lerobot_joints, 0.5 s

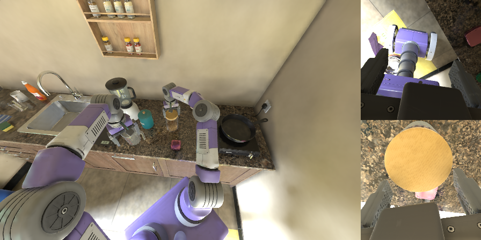R joints 35 43 35 69 136 -75 -152, 533 -369 202, 0 0 -100, -42 -91 0, 94. L joints -39 32 -4 79 -14 80 39, 427 -38 360, 0 0 -100, 0 -100 0, 94. Torso joints 351. Camera 28 -47 874, 49 -39 -78, -63 -78 0
{"right_j1.pos": 35.5, "right_j2.pos": 43.1, "right_j3.pos": 34.6, "right_j4.pos": 69.2, "right_j5.pos": 135.7, "right_j6.pos": -74.7, "right_j7.pos": -151.8, "right_grip.pos": 100, "left_j1.pos": -38.8, "left_j2.pos": 32.4, "left_j3.pos": -4.2, "left_j4.pos": 79.5, "left_j5.pos": -14.3, "left_j6.pos": 80.2, "left_j7.pos": 38.9, "left_grip.pos": 100, "t1.pos": 350.6}

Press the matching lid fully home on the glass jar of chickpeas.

{"right_j1.pos": 33.6, "right_j2.pos": 48.3, "right_j3.pos": 34.0, "right_j4.pos": 60.9, "right_j5.pos": 134.4, "right_j6.pos": -77.1, "right_j7.pos": -154.3, "right_grip.pos": 64, "left_j1.pos": -38.8, "left_j2.pos": 32.5, "left_j3.pos": -4.2, "left_j4.pos": 79.4, "left_j5.pos": -14.3, "left_j6.pos": 80.3, "left_j7.pos": 38.9, "left_grip.pos": 100, "t1.pos": 350.5}
